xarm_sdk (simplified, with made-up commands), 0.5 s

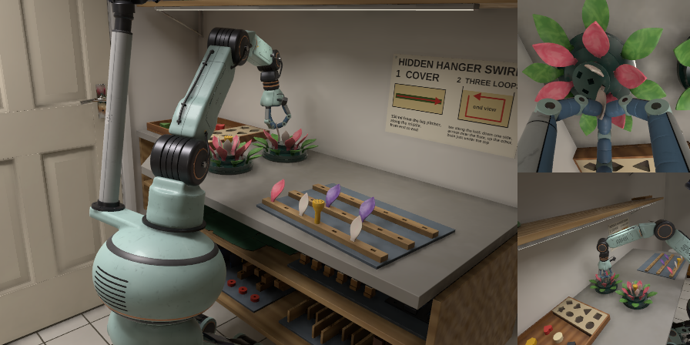R 575 120 111, 11 -10 -99, -53 83 -14, 4, tips 0 -11 133, 8 5 132, -7 5 132. Base. Camera -830 -818 499, 77 55 -32, 59 -81 2
arm.set_servo_cartesian([575.4, 120.0, 110.6, -171.9, 2.2, -147.0])
arm.set_gripper_position(22)
arm.move_thumb(0.0, -10.9, 132.6)
arm.move_index(8.2, 5.2, 131.8)
arm.move_middle(-7.2, 5.2, 132.0)
base.move(0.0, 0.0, 0.0)

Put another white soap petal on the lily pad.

arm.set_servo_cartesian([577.5, 122.3, 101.1, -172.0, 2.2, -147.0])
arm.set_gripper_position(0)
arm.move_thumb(0.0, -5.7, 128.7)
arm.move_index(8.0, 1.2, 130.6)
arm.move_middle(-7.1, 1.2, 130.9)
base.move(0.0, 0.2, 0.0)
